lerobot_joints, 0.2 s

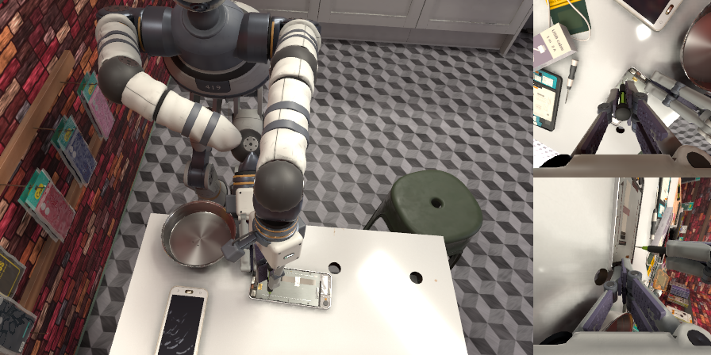R joints 138 -16 65 74 54 64 10, 579 156 23, 82 11 -55, 55 8 83, 0. L joints 150 -2 0 30 1 -81 125, 629 196 89, 15 0 -99, -83 -55 -12, 10. Torso joints 308. Camera 891 196 745, -59 -3 -81, -8 100 2
{"right_j1.pos": 137.6, "right_j2.pos": -15.8, "right_j3.pos": 65.2, "right_j4.pos": 73.9, "right_j5.pos": 53.9, "right_j6.pos": 64.4, "right_j7.pos": 10.2, "right_grip.pos": 0, "left_j1.pos": 150.2, "left_j2.pos": -2.3, "left_j3.pos": 0.4, "left_j4.pos": 30.4, "left_j5.pos": 0.7, "left_j6.pos": -80.8, "left_j7.pos": 125.4, "left_grip.pos": 9, "t1.pos": 308.0}

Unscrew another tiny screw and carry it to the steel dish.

{"right_j1.pos": 137.2, "right_j2.pos": -15.9, "right_j3.pos": 65.1, "right_j4.pos": 73.4, "right_j5.pos": 54.3, "right_j6.pos": 64.1, "right_j7.pos": 9.7, "right_grip.pos": 0, "left_j1.pos": 150.4, "left_j2.pos": -3.3, "left_j3.pos": -3.3, "left_j4.pos": 31.7, "left_j5.pos": 5.0, "left_j6.pos": -79.7, "left_j7.pos": 151.5, "left_grip.pos": 0, "t1.pos": 307.7}
